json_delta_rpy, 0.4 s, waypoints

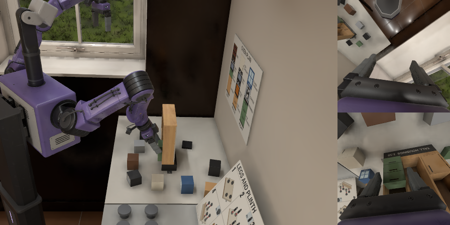R 445 -319 127, 36 -34 -87, 68 73 0, 71. L 526 202 565, 0 0 -100, 0 100 0, 94. Base. Camera -461 -1190 1069, 64 57 -51, 69 -72 5

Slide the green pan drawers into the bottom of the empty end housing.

{"right": {"position": {"x": -12.2, "y": 11.4, "z": -18.5}}, "left": {"position": {"x": 0.1, "y": 0.0, "z": -0.1}}, "base": {"forward": -0.1, "left": 0.0, "turn_left": 0.0}}
